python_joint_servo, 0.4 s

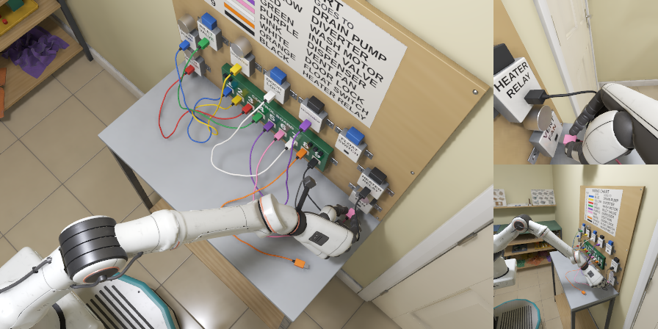R joints 24 45 85 96 -21 -6, 819 -373 68, 72 4 -70, -5 -99 -10, 3, tips 19 48 177, 23 81 179, 9 64 88, -14 61 79, -31 60 72. Torso joints 493. Base. Camera 362 -459 1368, 27 27 -92, 69 -72 -1
arm.servo_j([0.411, 0.786, 1.485, 1.674, -0.359, -0.113])
arm.gripper.move(0.003)
arm.move_thumb(0.019, 0.048, 0.177)
arm.move_index(0.023, 0.081, 0.179)
arm.move_middle(0.009, 0.064, 0.088)
arm.move_ring(-0.014, 0.061, 0.079)
arm.move_little(-0.031, 0.060, 0.072)
torso.move(0.493)
base.move(0.000, 0.000, 0.000)

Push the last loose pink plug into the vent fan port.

arm.servo_j([0.418, 0.790, 1.457, 1.879, -0.343, -0.279])
arm.gripper.move(0.000)
arm.move_thumb(0.022, 0.063, 0.173)
arm.move_index(0.025, 0.067, 0.174)
arm.move_ring(-0.014, 0.062, 0.079)
